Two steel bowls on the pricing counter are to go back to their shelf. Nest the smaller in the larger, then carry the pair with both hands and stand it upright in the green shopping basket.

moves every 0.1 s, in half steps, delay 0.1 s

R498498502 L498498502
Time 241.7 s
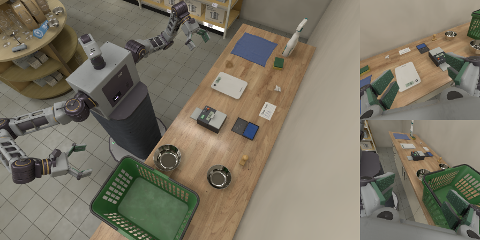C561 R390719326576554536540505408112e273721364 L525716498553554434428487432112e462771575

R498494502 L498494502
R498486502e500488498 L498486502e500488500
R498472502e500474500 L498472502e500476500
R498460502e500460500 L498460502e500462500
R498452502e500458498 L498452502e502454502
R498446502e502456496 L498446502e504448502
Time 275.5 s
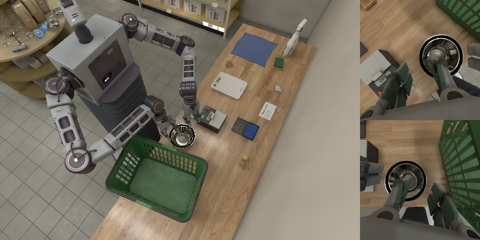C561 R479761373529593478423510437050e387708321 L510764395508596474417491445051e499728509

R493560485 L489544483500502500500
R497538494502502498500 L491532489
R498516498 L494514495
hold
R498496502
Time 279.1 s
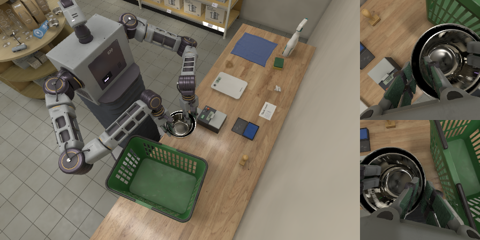C561 R478738369528594479418512444017e386702319 L507740388506596473415491448029e502720499

R482390476498506500500e500460496 L477392462500510496500
R473400461500508500500e483456490 L471402445500512496500
R464412449500510502500e463442483 L462414430500514496500
R456436434500512502500e445454481 L451438415500514498500e486438410
R449456425498512502500e433476482 L444458407500514496500e480436414
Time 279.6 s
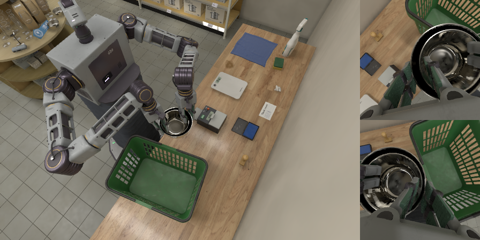C561 R469713357526594476413512452017e377687314 L501715373503596473411490456029e502704478

R445476421498510500500 L441478402500514496500e468452411
R443490419498510502500 L437492402498512496500
R441500418498508502500 L434502404498512496500
R443500421498506502500 L434502406498510496500
R446500427498506502500 L437502414498508496500
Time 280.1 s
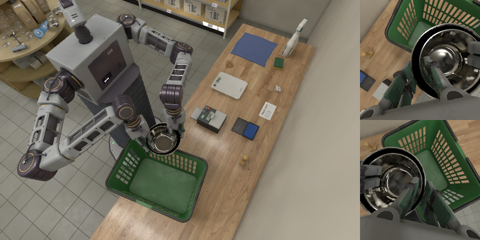C561 R454712335524594474409512460017e354687311 L487714348500596473407490465029e492696457

R452500435498504502500 L442500427498508496500
R466498455 L455498448
R478496472500502502500 L467496467
R489494487 L478496480498504496500
R495494493 L483494486
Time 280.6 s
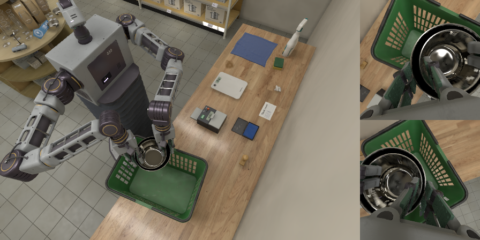C561 R445713322523594473408512463017e340687312 L478715334500596473406490467029e483692446

R498494498 L487494493
hold
hold
hold
hold
hold
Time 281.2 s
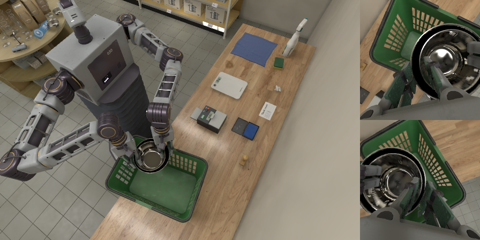C561 R445713321523594473408512464017e339687312 L478715333500596473406490467029e482691445

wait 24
R498518500 L486518495
R493546489 L481546486
R488574481 L476576478
R486590477 L474590474e470540477
R486602479 L474602474
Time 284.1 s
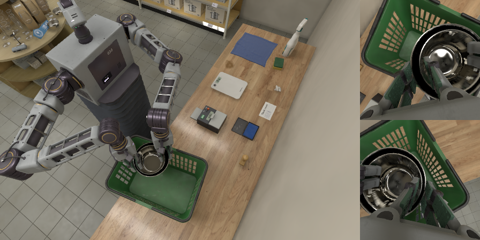C561 R443722318523594473408512463017e334689313 L476724330499596473406490467029e481695444

R487606483 L476606478
R491606487 L480606482
R493606489e496514502 L481606484
R493606493e504516500 L483606488
R494604495e510520499 L483604490
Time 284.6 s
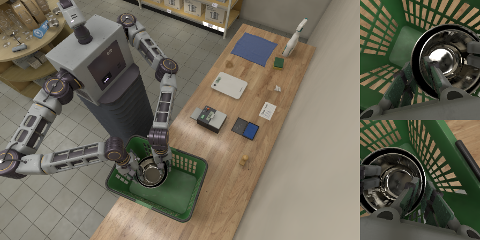C561 R440754312523594473408512464017e327693315 L473756324499596473406490468028e473709441

R496594500e516526497 L484594495
R500576500498498502500e520520496 L488574495
R500558504 L490558499
R501542506 L492540501
R501530508 L492528501
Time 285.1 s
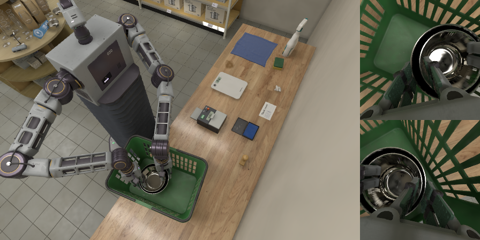C561 R438774310523593473408513464017e328697315 L472776322500596473406490468028e468715439

R503522506 L492522501
R503518506 L492516501
R503514506 L492512501
L492504501
hold
